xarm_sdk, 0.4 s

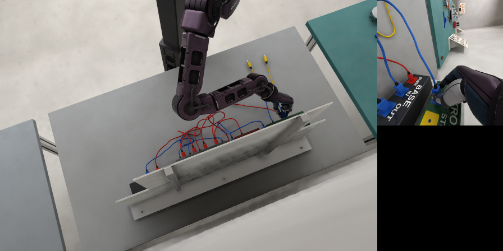R 462 -214 1005, 52 -44 -73, 66 75 1, 3, tips 14 29 104, 13 50 106, 5 38 52, -9 36 47, -18 35 43. Base. Camera 337 -713 2058, -16 26 -95, 87 48 -2
arm.set_servo_cartesian([461.9, -213.8, 1005.3, 179.2, 43.0, 138.3])
arm.set_gripper_position(31)
arm.move_thumb(14.1, 28.7, 104.2)
arm.move_index(13.1, 50.5, 105.8)
arm.move_middle(5.4, 38.1, 52.1)
arm.move_ring(-8.8, 35.7, 47.1)
arm.move_little(-18.3, 35.3, 42.9)
base.move(0.0, 0.0, 0.0)

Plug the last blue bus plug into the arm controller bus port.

arm.set_servo_cartesian([471.5, -225.3, 1006.0, 188.3, 43.2, 150.1])
arm.set_gripper_position(0)
arm.move_thumb(17.1, 60.2, 87.4)
arm.move_index(20.4, 17.4, 86.8)
arm.move_ring(-8.5, 35.5, 47.1)
arm.move_little(-17.9, 35.0, 43.2)
base.move(-0.1, 0.1, 0.0)
